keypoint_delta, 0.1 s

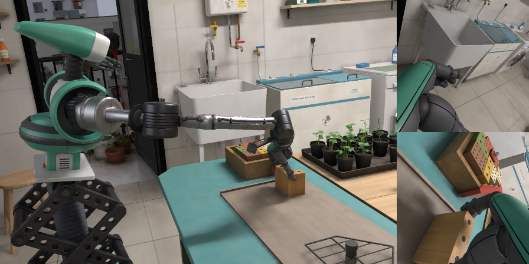R 236 463 1072, 35 93 9, -25 0 97, 88, tips 15 -5 125, 24 100 126, 7 96 125, -10 41 62, -21 40 56. L -429 149 1826, 89 45 -11, -9 -7 -99, 96, tips 15 12 123, 21 -106 124, 4 -106 125, -13 -107 122, -28 -104 102. Base. Camera 1324, -2 28 96, 100 8 0

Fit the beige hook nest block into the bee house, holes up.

R499476502495501512506501484t500519502i500493502m499488499r500500497l501501498 L500500500 B500500500
